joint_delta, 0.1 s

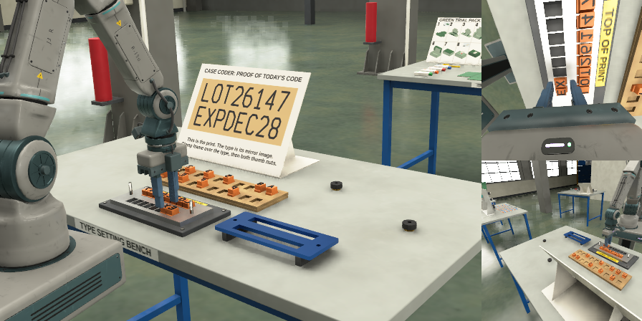R joints -7 21 -16 133 12 26 83, 414 -45 52, 0 -1 -100, 98 -20 1, 33. Torso joints 540. Base. Camera -609 -857 535, 82 49 -29, 50 -86 -5

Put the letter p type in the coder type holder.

R503501488441488558502500 B500500500
